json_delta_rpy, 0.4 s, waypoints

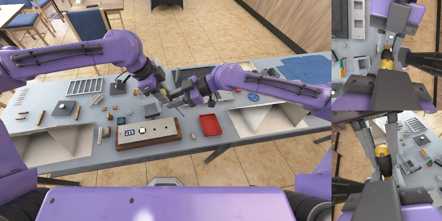R 419 -15 282, -1 82 -57, 100 1 0, 30. L 419 3 313, -1 -48 -88, -100 0 1, 31. Base. Head 0 57. Camera 120 0 682, 54 0 -84, 0 -100 0

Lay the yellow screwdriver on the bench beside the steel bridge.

{"right": {"position": {"x": 0.1, "y": 0.2, "z": -0.2}, "grip": 0.00}, "left": {"position": {"x": -0.6, "y": 0.2, "z": 1.0}, "rotation": {"roll": -0.1, "pitch": 0.0, "yaw": 0.0}, "grip": 0.62}, "head": {"pan": 0.0, "tilt": -0.1}}
